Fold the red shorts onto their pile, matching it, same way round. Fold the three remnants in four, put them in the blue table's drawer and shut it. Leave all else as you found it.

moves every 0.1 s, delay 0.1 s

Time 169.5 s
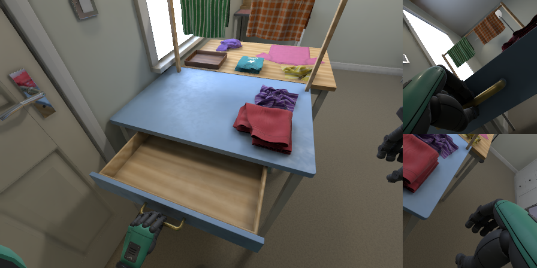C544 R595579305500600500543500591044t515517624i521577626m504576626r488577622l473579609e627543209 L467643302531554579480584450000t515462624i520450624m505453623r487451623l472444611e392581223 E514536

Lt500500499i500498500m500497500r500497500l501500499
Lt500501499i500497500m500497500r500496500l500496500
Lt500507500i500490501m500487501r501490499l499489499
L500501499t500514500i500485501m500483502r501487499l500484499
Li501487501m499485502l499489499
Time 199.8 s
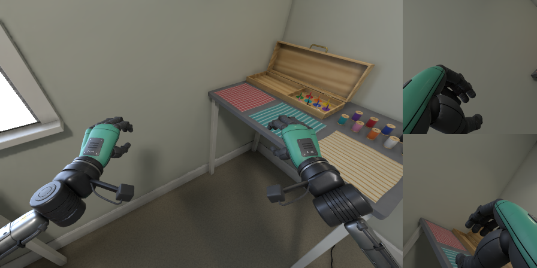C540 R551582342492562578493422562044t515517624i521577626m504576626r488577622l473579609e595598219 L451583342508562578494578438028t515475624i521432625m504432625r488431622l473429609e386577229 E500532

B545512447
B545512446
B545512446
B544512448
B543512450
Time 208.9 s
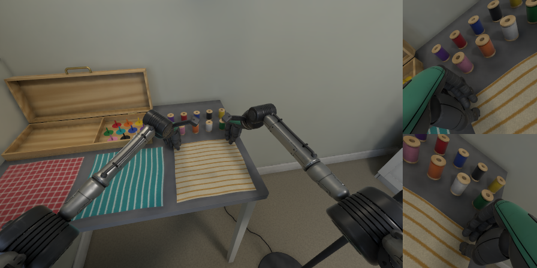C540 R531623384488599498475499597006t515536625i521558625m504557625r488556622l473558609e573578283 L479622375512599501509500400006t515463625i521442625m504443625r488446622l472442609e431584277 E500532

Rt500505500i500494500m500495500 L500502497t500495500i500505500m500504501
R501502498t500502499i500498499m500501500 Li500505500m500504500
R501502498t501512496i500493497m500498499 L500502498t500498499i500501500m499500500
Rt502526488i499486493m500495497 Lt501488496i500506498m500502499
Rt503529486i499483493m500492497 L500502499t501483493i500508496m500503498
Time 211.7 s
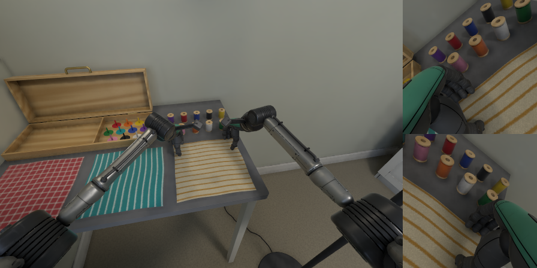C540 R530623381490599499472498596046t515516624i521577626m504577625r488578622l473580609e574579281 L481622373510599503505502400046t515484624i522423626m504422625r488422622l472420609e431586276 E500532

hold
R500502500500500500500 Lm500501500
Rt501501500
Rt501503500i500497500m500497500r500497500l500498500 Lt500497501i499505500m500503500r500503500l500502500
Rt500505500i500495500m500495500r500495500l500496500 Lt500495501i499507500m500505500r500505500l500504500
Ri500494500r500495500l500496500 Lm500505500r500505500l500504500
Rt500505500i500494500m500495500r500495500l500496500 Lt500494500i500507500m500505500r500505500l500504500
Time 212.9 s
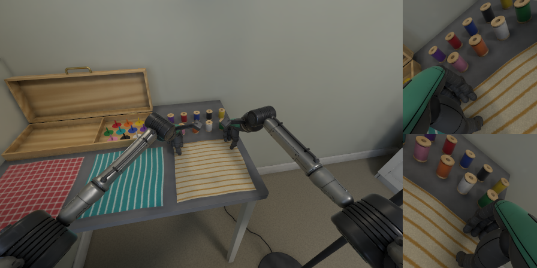C540 R530623381490599499472498596030t515521625i521565626m504567625r488567622l473571609e574580281 L481622373510599502505502400026t515476625i521438626m504433625r488433622l472430609e431586276 E500532

Rt500507500i500494500m500495500r500495500l500495500 Lt500493500i500507500m500505500r500505500l500505500
Rt500507500i500494500m500495500r500495500l500495500 Lt500495500m500505500r500505500l500505500
Rt500508500i500494500m500495500r500495500l500495500 Lt500496500i500505500m500505500r500505500l500506500
Rt500508499i500494500m500495500r500495500l500495500 Lt500494500i500505500m500505500r500505500l500506500
Rt500509499i500494500m500495500r500495500l500495500 Lm500505500r500505500l500506500
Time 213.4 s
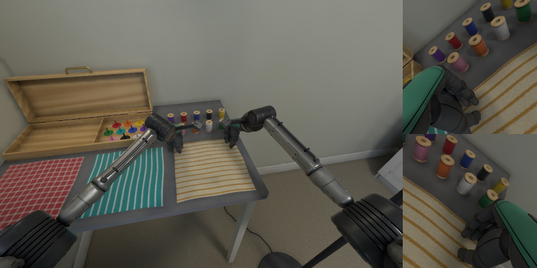C540 R530623381490599499472498596015t515528625i521556626m504560625r488559622l473564609e574580281 L481622373510599503505502400009t515468625i521447626m504440625r488441622l472438609e431586276 E500532

Rt500508499m500495500r500495500l500495500 Lt500495500m500505500r500505500l500506500
Rm500495500r500495500l500495500 Lt500494500m500505500r500505500l500506500
Rt500505500m500495500r500495500l500495500 Lt500494500m500505500r500505500l500505500
Rt500504500m500496500l500495500 Lm500502500
Rt500504500l500496500 Lt501494498i500503499
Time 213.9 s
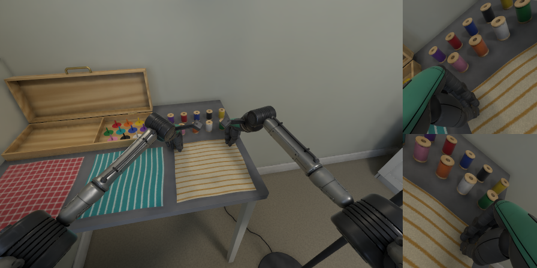C540 R530623381490599499472498596000t515537624i521551626m504552625r488552622l473556609e574580281 L481622373510599503505502400000t515461625i521449626m504447625r488448622l472446610e431586276 E500532

Rt500505500 Lt501491496i500505498m500501499
Rt501503499i500498499 Lt501492497
Rt501507497i499495498m500498499
Lm500501500
Rt501507498
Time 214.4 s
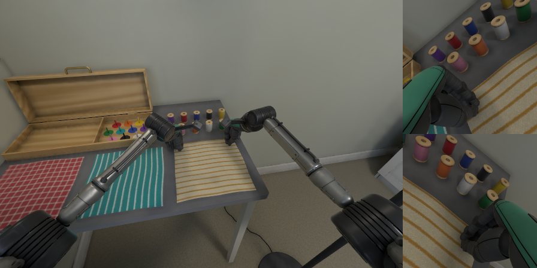C540 R530623381490599499472498596000t515541624i521551626m504550624r488551622l473553609e574580281 L481622373510599503505502400000t515458624i521449626m504448624r488449622l472447609e431586276 E500532

Rm500499500
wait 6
Lt501497499i499503499m500500501
hold
hold
R500502500t502515494i499491496m501496499 L500502499m500499500
R500504500t504528486i499483492m501493497 L500503500
R500504500t506537478i498478489m501490495
R500504501i499477488 L500502502t501490496i500507497m500501499
R500504502 L500502503t503475488i499515493m500505497
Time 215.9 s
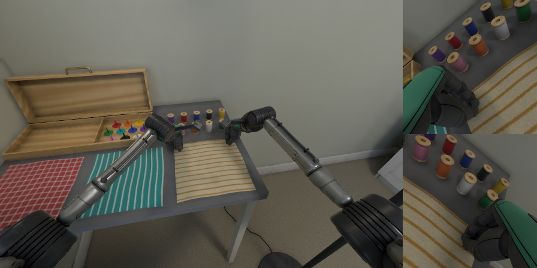C540 R530623382490599500472498596000t514545623i519551626m504549624r488551622l473553609e574580281 L481623373510599503505502400000t515458624i521448626m504449624r488449622l472447609e431586276 E500532

R500503503i498477488 L499502504t506463478i498522489m501509496
R500503504 L499502504t506463478i497522489m501509496
R500503504 L499502504t507466479i497522489
R500503503t506530482i498480490m501493496 L500502503
Rt504522488i498485493m500495498
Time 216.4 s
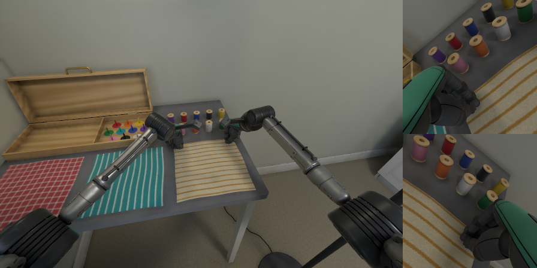C540 R530623383490599499472498596000t514546622i521550625m504548624r488550622l473553609e573579282 L481623374510599503505502400000t514452622i522449625m505450624r488449622l472447609e431585277 E500532

Rt502514492i499489495m499498499
Rt501506496i500494498m498500501
R500502501t500500498i500498499m499502501r500501500l499501500 L500501501t507469481i497522489m500508496r500499500l500499500
R498496500500499500500t499488503i502510503m499514505r499511503l497511502 L501496500500501500500t503487494i499505498m499493502r499487503l497488502
R497490498500498500500t499466504i503534503m497537506r498533504l496530501 L502491499499502500500t500528505i501473504m499466505r499468504l496470501
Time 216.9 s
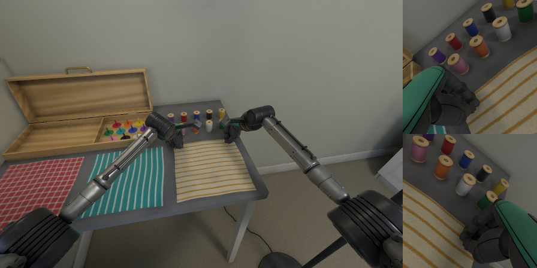C540 R530623383490599499472498596000t514544622i523550625m503548624r488550622l473553609e573579282 L481623375510599503505502400000t514452622i521449626m504450624r488449622l473447609e432585277 E500532

R499487495500498500500t498448501i501550499m497551502r499546501l499542496 L502488496t499555502i501454501m498453503r499455501l498459496
R501488492t501455499i499538498m501544498r501537499l502537492 L502488492500501500500t499556501i502456499m500454499r501459497l502463492e494498500
R502490490t501472497i497527495l503522493 L502490490t501540497i499471496
R502492489i498514497r501512497l502510495 L502492490i499483496r501489497l502490496
R502496489t501497499i498507498m502502499 L502496490t502506499i499490497r500496499l501496498
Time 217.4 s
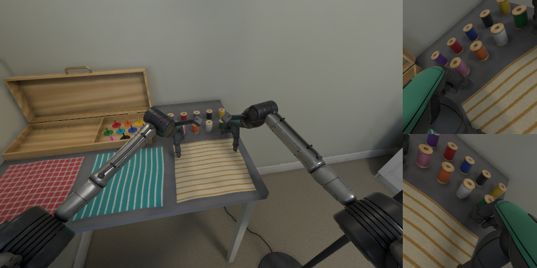C540 R529618380490599499470498595094t514491624i523598627m502603627r487598624l471599605e576579281 L482617372510599502503502400088t513505624i523406628m503398626r487399623l471400605e430584277 E500532

R501499490m501500499 L501499490
R501499491t501500500 L501500490t501499500i499499500m501501500
R502500491 L502500491
R502500491t501501500 L502500491
R502499491t500501501e508501496 L502500491
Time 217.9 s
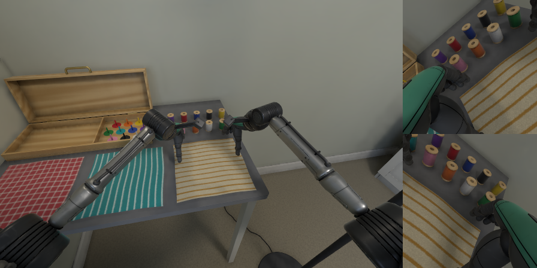C540 R530617374490600499470498595096t515488623i522605625m504605626r487605622l472603603e580582277 L483616366510599502503502400096t515510623i521396625m504396625r487395622l472397603e428586274 E500532

R502500491 L501500491
R501500491 L501500491
R501500491 L501500491
R501500491 L502500491
R502500491 L502500491
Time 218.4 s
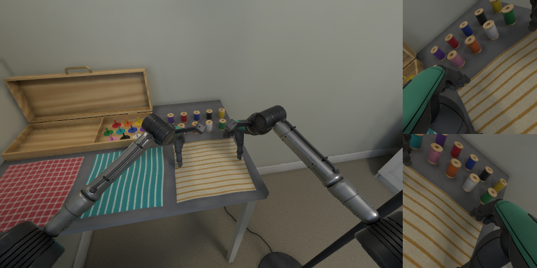C540 R531617370490599499470498595096t515489623i522605625m504605626r487605622l472603603e584583274 L484616361510599502503502400096t515510623i521398625m504396625r487395622l472397603e426588272 E500532

R502500491 L502500491
R502500491 L501500490
R501500491 L501500490
R501499491 L502500491
R502500491 L502500491
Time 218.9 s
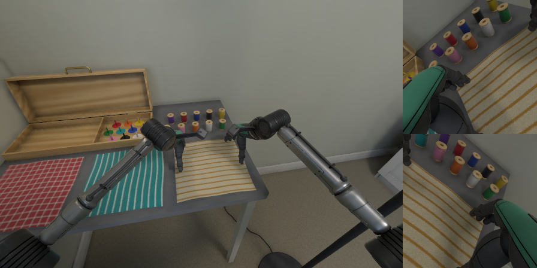C540 R532617365490599499470498595096t515490623i522605625m504605626r487605622l472603603e587584271 L485616356510599502503502400096t515510623i521398625m504396625r487395622l472397603e424590269 E500532

R502500491 L502500491
R501500491 L501500491
R501500490 L501499491
R501500491 L501500492
R501501495 L501502495
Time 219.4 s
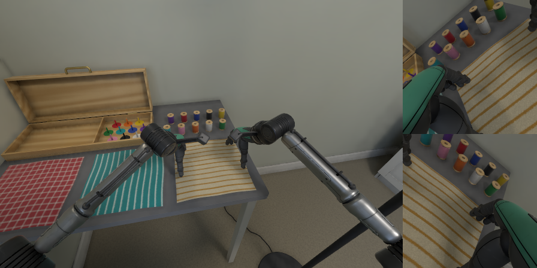C540 R533617360490600499470498595096t515490623i522605625m504605626r487605622l472603603e590586267 L486616351510599502503502400096t515510623i521398625m504396625r487395622l472397603e423591267 E500532

R501504498 L500504498
R500505500 L500505500
R500506500 L500505500
R499506500 L500505500
R500505500 L500505500
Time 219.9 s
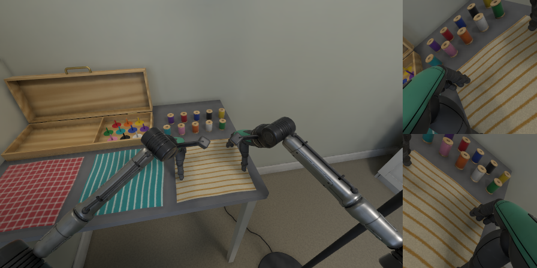C540 R533619358490600499470498595096t515490623i522605625m504605626r487605622l472603603e590586266 L486619350510599502503501400096t515510623i521398625m504396625r487395622l472397603e423592265 E500532

R500504500 L500505500
R500504500 L500504500
R499504500 L500504500
R500504499 L500504499
R500504499 L500503499
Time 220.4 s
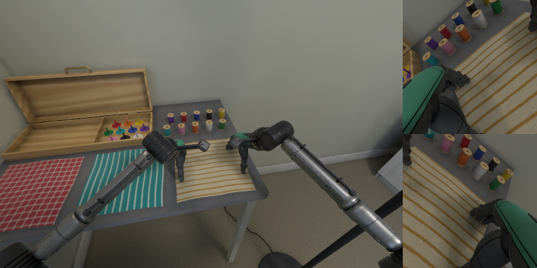C540 R533621358490599499470498595096t515490623i522605625m504605626r487605622l472603603e590587266 L486621350510599502503501400096t515510623i521398625m504396625r487395622l472397603e423593265 E500532

R500505500 L500503500
Le498498501
hold
hold
R500502500t500506501i499497501m501497500r500498500l500500501 L500501500t500493501i500501500m500503500r500503500l500502501
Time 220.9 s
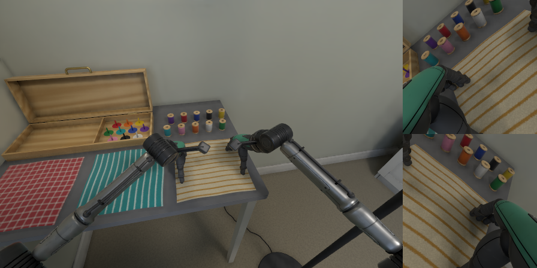C540 R533623359490599499470498595096t515490623i522605625m504605625r487605622l472603603e590588265 L486623350510599502503502400096t515510623i521398625m504396625r487395622l472397603e422592265 E500532

Rt500512501i499492501m501492500r500492500l500496503 L500502500t500488501i500507500m500508500r500508500l500506503
Rt500515501i500488501m500488500r500489500l500492504 Lt500485501i500509500m500512500r500512500l500508504
Rt500513500i500489499m500487500r500489500l500491504 Lt499492500i500507499m500513500r500512500
R500503500t500506500i500491499m500488500r500490500l500492503 Lt500494500i500508499m500512500r500505500l500506503
Rt500506500i500497499m500495500r500496500l500494503 Lt500496500i500504500m500505500r500505500l500506502
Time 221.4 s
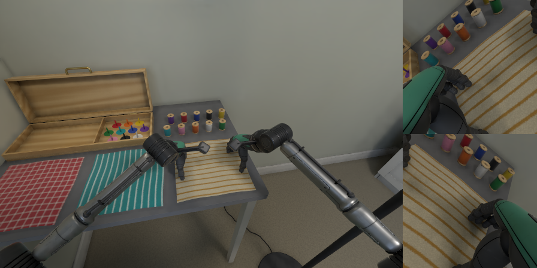C540 R533623359490600499470498595078t515500624i521592626m504595625r487594622l472596606e590588266 L486623350510599502503502400077t515498624i521407626m504405625r487407622l472404606e422593265 E500532

Rt500505500i500499500m500500501r500496500 Lt500496500i501500500m500501500l500503501
Rt501519500i500493500m500497500 Lt500482499i500505500m500503500l500503501
Rt502530498i500487500m500494500 Lt501469497i500513500m500507500r500502500
Ri500487500m500493500 Lt502468496i499515500m500509500
Rt500493500i500505500m500499500 Lt501486499m500508500
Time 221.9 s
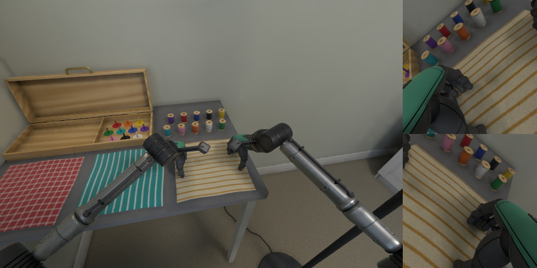C540 R533623359490600499470498595058t515513624i521583625m504588625r487588622l472590609e590588266 L486623350510599502503502400056t515484624i521416626m504411625r487411622l473412610e422593265 E500532

Lt499522502i500491500m499500501
Rm500503501 Lm499498501
Rt499484500 Lm499496501
Rt500487500 Lt500513500
R500500501t500489500 L500500501500500500500t500509500
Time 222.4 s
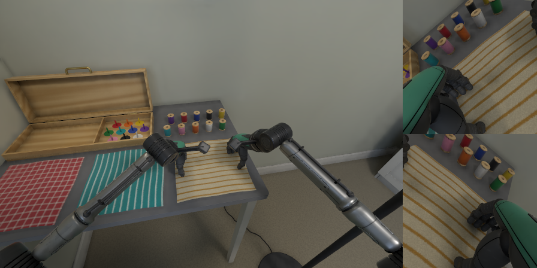C540 R533623359490599499470498595062t515511624i521587625m504587625r487588622l472590609e590587266 L486622350510599502503502400060t515489624i521413626m504414625r487412622l473412610e423592265 E500532

Rt500492500 Lm500497501
Rt500499500 Lt500501500m500497500
Rt500504500 Lt500498500
Rt500506500 Lt500497500
Rt500502500i500498500m500499500r500499500l500499500 Lr500501500
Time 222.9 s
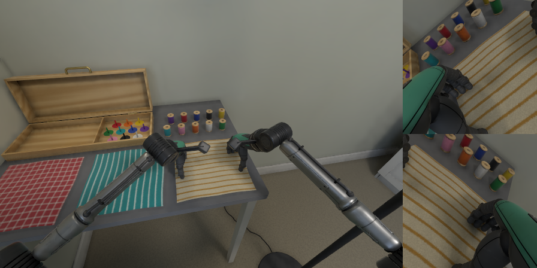C540 R532623359490599499470498595070t515503624i521587625m504587625r487588622l472590609e590587266 L486622350510599502503502400069t515496624i521413626m504411625r487412622l473412610e422592265 E500532

R501502499t500505500i500494500m500495500r500495500l500495500 L500501500t500494500i500504500m500505500r500505500l500502500
R501503499t500506500l500495500 L500503500
R501503499i500494500m500495500r500495500l500495500 L499503500t500494500i500504500r500505500
Rt500506500i500495500m500495500r500495500l500495500 L499503500499500501500i500504500m500505500r500505500l499499499
Rt500506500i500495500m500495500r500495500l500494500 Lt500494500i500505500m500505500r500505500l499497498
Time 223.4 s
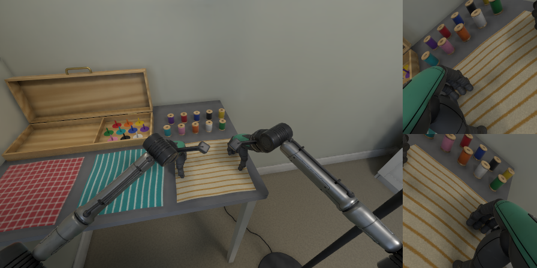C540 R533623359490599499470498595060t515507624i521581625m504583625r487582622l473584609e590588266 L486622351510599502503502400061t515492624i521417626m504415625r488418622l474417611e422593265 E500532

Rt500506500i500495500m500495500r500495500l500495500 Lt500495500m500505500r500505500l499494498
Rt500506500i500495500m500495500r500495500l500495500 L500503500t500495500i500505500m500505500r500505500l499492498
Rt500506500i500496500m500495500r500495500l500495500 Lt500495500i500505500m500505500r500505500
Rt500506500i500496500m500495500r500495500l500495500 Li500506500m500505500r500505500
Ri500496500m500495500r500494500l500495500 Lt500495500i500506500m500505500r500505500
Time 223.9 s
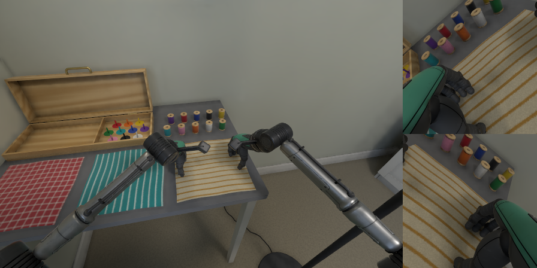C540 R533623359490600499470498595048t515512624i521573625m504577625r487575622l473575609e590587266 L486622351510600502503502400051t515488624i521424626m504420625r488425622l473411609e423592265 E500532

Rt500506500i500496500m500495500r500494500l500495500 Lt500495500i500506500m500505500r500505500
Ri500496500m500495500r500494500l500495500 Lt500495500i500506500m500505500r500505500
Rt500506500i500496500m500495500r500494500l500495500 Lt500495500i500506500m500505500r500505500
Rt500506500i500496500m500495500r500494500l500495500 Lt500495500i500506500m500505500r500505500
Rt500506500i500496500m500495500r500494500l500495500 Lt500495500i500506500m500504500r500505500
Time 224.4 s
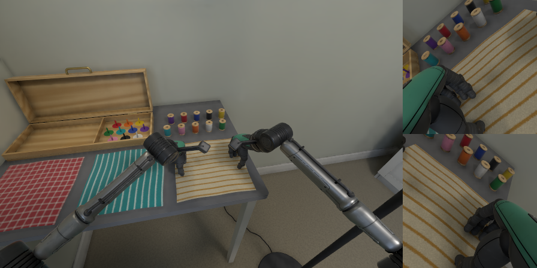C540 R533623359490600499470498595038t515515624i521567625m504570625r487566622l473568609e590587266 L486622351510600502503501400040t515485624i521433626m504426625r488433622l473410609e423592266 E500532

Rt500507500i500496500m500495500r500494500l500495500 Lt500495500i500506500m500504500r500505500
Rt500507500i500496500m500495500r500494500l500495500 Lt500495500i500506500m500504501r500505500
Rt500507500i500496500m500495500r500494500l500495500 Lt500494500i500506500m500504501r500505500
R500504501t500508500i500496500m500495500r500494500l500495500 Lt500494500i500506500m500505500r500505500
Rt500508499i500496500m500495500r500494500l500495500 Lt500494500i500507500m500505500r500505500
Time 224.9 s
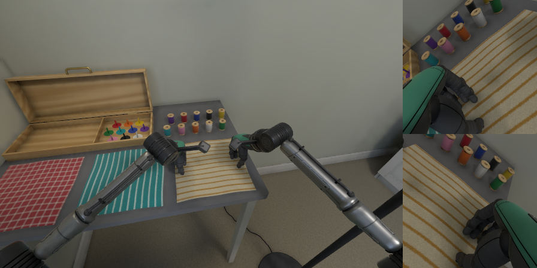C540 R533623359490600499470498595027t515520625i521561625m504563625r487556622l473560609e590587266 L486622351510600502503502400028t515480625i521442626m504432625r488440622l472410609e423592266 E500532

Rt500509499i500495500m500495500l500495500 Lt500494500i500507500m500505500r500506500
Rt500509499i500495500m500495500l500495500 Lt500494500m500505500r500506500
Ri500495500m499496500 Lt500493500m500505500r500505500
Rt500505500i500495500m499496500 Lt500493499m500505500
Rt500505500i500495500m500496500 Lt500492499m500505500
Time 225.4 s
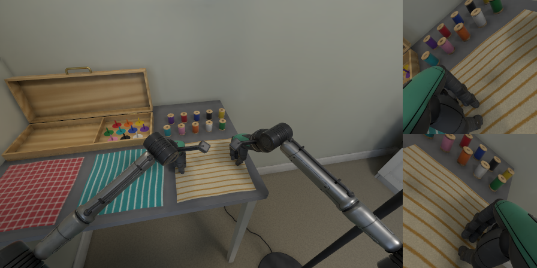C540 R533623359490600499470498595011t515530624i521555625m504556625r487551622l473553609e590587266 L486622351510600502503501400015t515475625i520451625m504439625r488448622l472410609e423592266 E500532

Rm500496501 Lt500492499m500505500
Rt500506500m500496501 Lm500505500
Rt500506500 Lt500496500m500504500
Rt500505500 Lt500496500m500504500
Rt500505500 Lm500504500
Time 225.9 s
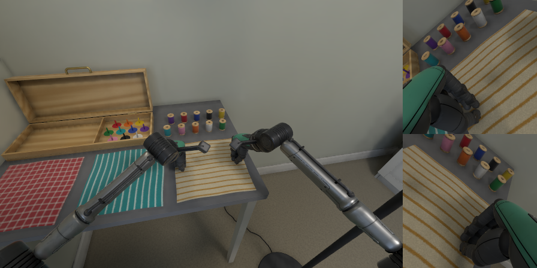C540 R533623359490600499470497595000t515536624i521550625m504550625r487551622l473553609e590587265 L486622351510600502503502400002t515466624i520452625m504446625r488449622l472410609e423592265 E500532

Rt500505500 Lt500496500
Rt500505500 Lt500495500
Rt500505499i500497499m500499500 Lm500500501
R500501499t502515494i499491496m501497498 L500500500t500494500
R500496499t501513495i499492497 L500497501t500493499
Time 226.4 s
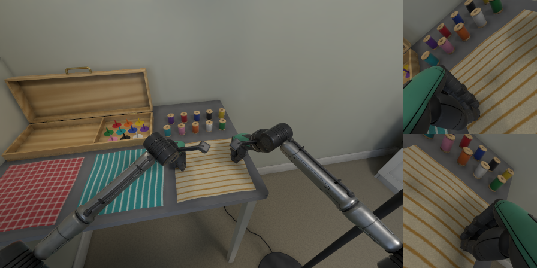C540 R533623359490600499470497595000t515541625i521551626m504550625r487551622l473553609e590587266 L486622351510600502503501400000t515463625i520451625m504450625r488449622l472410609e423592265 E500532

R500491500t501506498i500496499m500499500 L500493501t501491497i500503499m500502499
R500487500t501502499i500497499m499500500 L500488500t502483494i500508497m500504498
R500486499 L500486499t503474487i499514493m501507496l500501500
R500486499t500501499i500497499 L500486499t506462477i498521488m501510494l500502501
R500490500t501504498m501500500 L500490500
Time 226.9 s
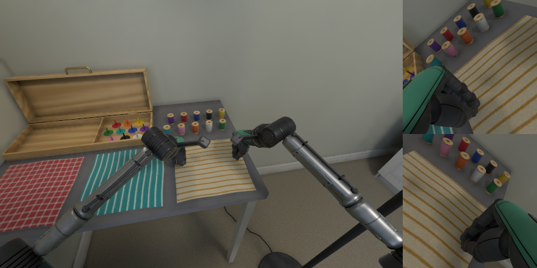C540 R533617358490600499470498595000t514540624i521549625m504549625r487551622l473553609e590586266 L486617350510600502503501400000t514456623i522450625m504451624r488449622l472411609e423591266 E500532

Lt506466479l500502501
L500499500t506472484i497519491m501508496l501501500
Rt501504499 Lt504480489i498514493m500505497l501500500
Lt503487493i499511496m500503499l501498499
R498500499t500499500i501507502m499505501r500504500l499504501 L495500498t501494495i500505498m499498500r499495501l500499500
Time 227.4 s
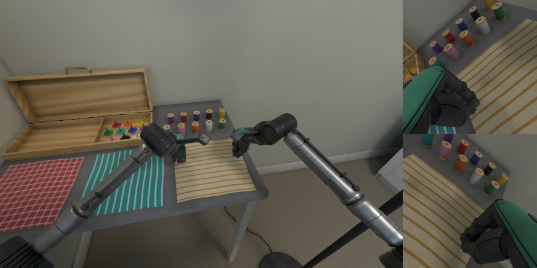C540 R533616358490599499470498595000t514540624i521549625m505549625r487551622l473553609e591586267 L486616350510600502503501400000t513453622i520448626m504451624r488449622l473414610e423591267 E500532

R496500497500501500500t500485501i501518502m499519502r499516501l497515502 L487500496500499500500t501515501i503487502m499482503r498482502l500497499
R494501496t500472501i501529502m499530502r500528501l499529501 L482501494t500535502i503468502m497466503r499470501l500500499
R493501496500501500500t500471500i499528499m500529499r500529499l500526500 L481501494t500538502i501469502m500468501r500471500
R494501497500502499500i499518498m501518499l502516499 L482500494i499481499m501481499r500483499l501505500
R494501497i499510498m501508499l502509498 L482500494500500501500t500512500i498491498m502493498r501493498l500498499
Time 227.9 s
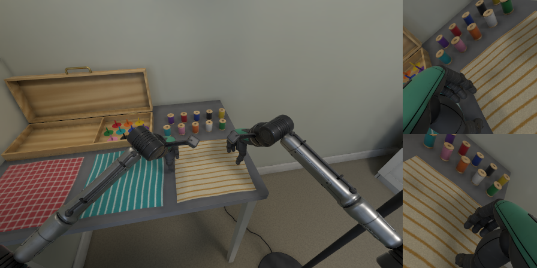C540 R530616357490600499471498596050t514514625i522578627m504579626r487580622l471581611e590587267 L478616348510600502504501400051t514486624i524420628m502419627r487420623l473416611e418591263 E500532

R494501496t501498500i500504499m500503500 L482501494t500503500i498496498r501497499
R495501496500501500500 L481501494r501498499
R495500497 L481500494500499501500t501499500
R494500497501501500500 L481500494
R494501497501502499500 L482500494e484494490
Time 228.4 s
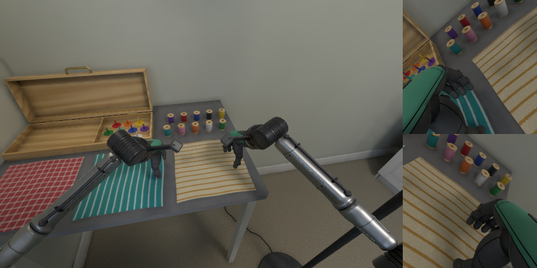C540 R527616355491600499473498596060t515509625i521584625m504584625r487585621l473587609e588588266 L468616345508600502504502400062t514492624i522415626m503415626r488415622l474417611e410590258 E500532

R494501496 L482501494t500499501i499501500e484494490
R494500496500501500500 L481500494t500499501e485495490
R494501496 L482501494e487495489
R496503498 L488502496e491497492
R499506499 L495506498500499501500e497499496
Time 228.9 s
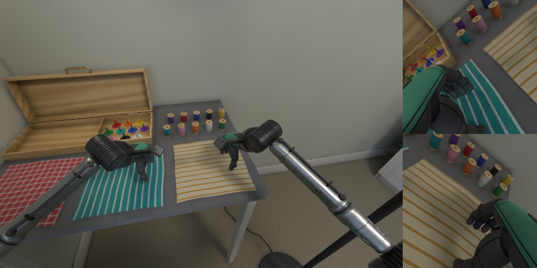C540 R524617354491600500475498597060t515509625i521584625m504584625r487585621l473587609e587589266 L458617342508600502505502400060t515491624i521415626m503415626r488415622l474417611e402588252 E500532

R500509499 L499509500
R500507500 L500507501500500500500
R500507500 L500507500
R500505500 L500505499
R500504499 L501504498
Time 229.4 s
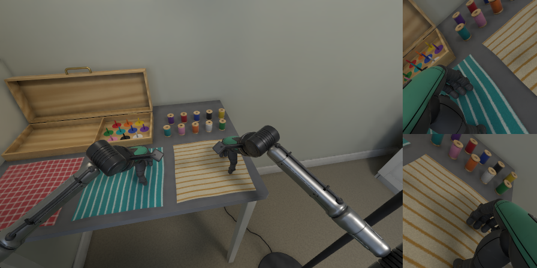C540 R524621353491600500475498597060t515509625i521584625m504584625r487585621l473587609e587590265 L457621342508600502505502400060t515491625i521416626m503415626r488415622l474417611e401588251 E500532

R501502498 L501503497
R501501497 L501501497
R501501496 L500500497
R501501496 L500500497
R501500497 L501500497
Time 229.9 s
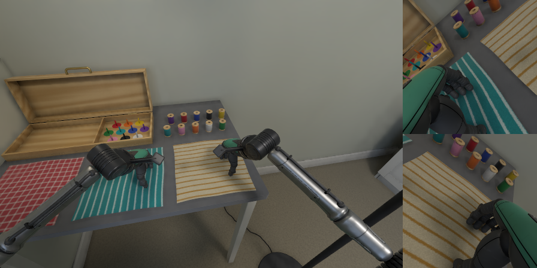C540 R524622352491600500475498597060t515509625i521584625m504584625r487585621l473587609e587590264 L458622340508600502505502400060t515491625i521416626m503415626r488415622l474417611e401588249 E500532

R501500497 L501500496
R501500496 L501501496
R500500496 L500501496
R500500497 L501500496
R501500497 L501500497
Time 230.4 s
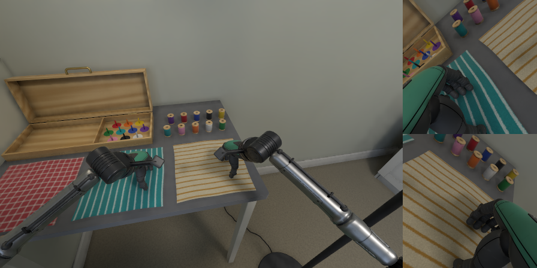C540 R525623350491600500475498597060t515509625i521584625m504584625r487585621l473587609e588591262 L458622338508600502505502400060t515491625i521416626m503415626r488415622l474417611e401588248 E500532

R501501496 L501500497
R501501496 L500500497
R501501496 L500500497
R501501497t500499500 L501501496
R501501497 L501501496
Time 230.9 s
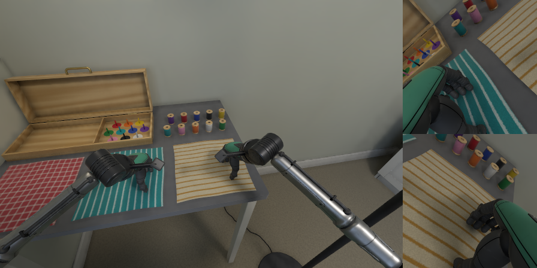C540 R525623348491600500475498597059t515511624i521584625m504584625r487585621l473587609e589591261 L458622337508600502505502400060t515491625i521416626m503415626r488415622l474417611e400588247 E500532

R501501496500501500500t500498500 L501500497m501501500
R501502496 L500501497
R500502496t500497500 L500501496
R500502496 L501501496
R500502496 L501501496
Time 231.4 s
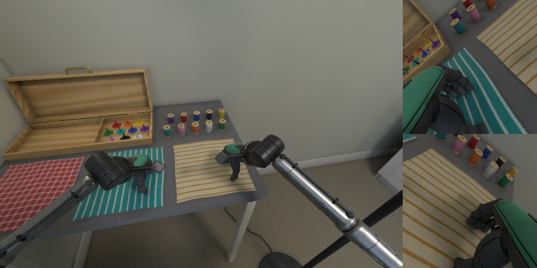C540 R525623347492600500476498597058t515511624i521584625m504584625r487585621l473587609e590591260 L459623335508600502505502400059t515490625i521416626m504415626r488415622l474417611e400588246 E500532

R501503496t500496500 L501502496t501502500
R501503496 Lm500500499
hold
Rt500495500 Lt501503500
hold
Rt500495500 Lt501504500
R500504500t500495500 L501503499
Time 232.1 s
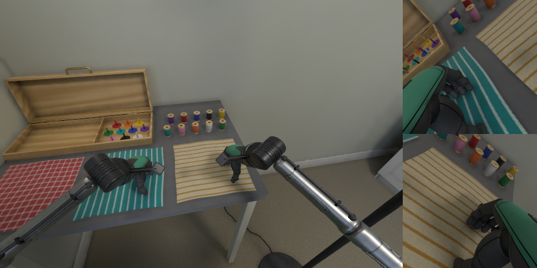C540 R526623346492600500476498597059t515510624i521584625m504584625r487585621l473587609e591591259 L459623334508600502505502400059t515490624i521416626m504416625r488415622l473417611e399588245 E500532

R500505500t500495500 L501504499
R500506499 L501505499t501504500
R500508498 L501507498
R500508497 L501507497t501505500
R501508496 L501507496
R501508495 L501507495
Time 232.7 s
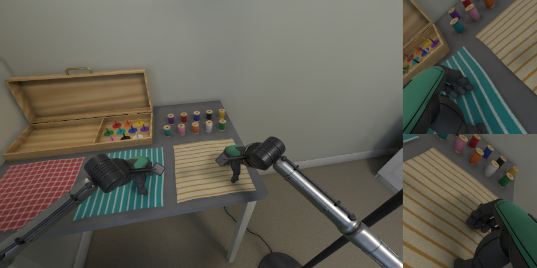C540 R526623346492600500476498597059t514511624i521584625m504585625r487585621l473587609e590592259 L459623334508600502505502400058t515488624i521416626m504416625r488415622l473416611e399589246 E500532

R502508494 L502507494t501508500
R502508493t501492500 L502507494
R501508493t501491500 L502507494t501509500
R501508494t501490500 L502507494t501510500
R501508495m500499500 L501507494t502510500
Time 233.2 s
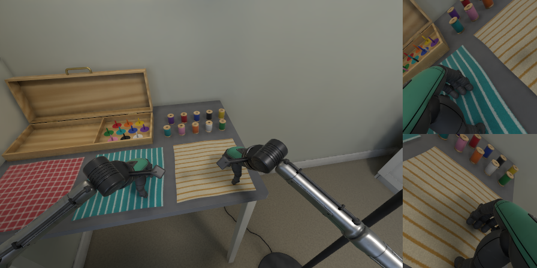C540 R526623343492600500476498597057t515512624i521584625m504585625r487585621l473587609e592592258 L459623332508600502505501400058t515488624i521416626m504415625r488415622l473416611e399589244 E500532

R501508496t501490501
L501507497t502510501m500500501
Rt501491500 L501507498
R500509498
Lt500501500
R500504498 L501504498t500490500i500504500m500502500
